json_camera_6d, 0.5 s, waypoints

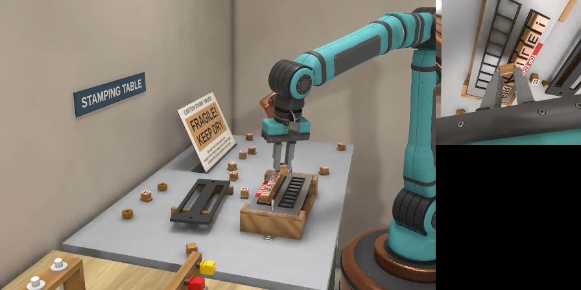R 165 50 1184, -4 91 41, -96 8 -26, 20. Camera 527, -1 -96 -29
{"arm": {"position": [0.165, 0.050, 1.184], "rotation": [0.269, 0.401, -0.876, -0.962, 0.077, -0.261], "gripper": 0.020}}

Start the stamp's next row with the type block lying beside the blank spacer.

{"arm": {"position": [0.221, 0.040, 1.263], "rotation": [-0.317, 0.408, -0.856, -0.947, -0.083, 0.311], "gripper": 0.014}}
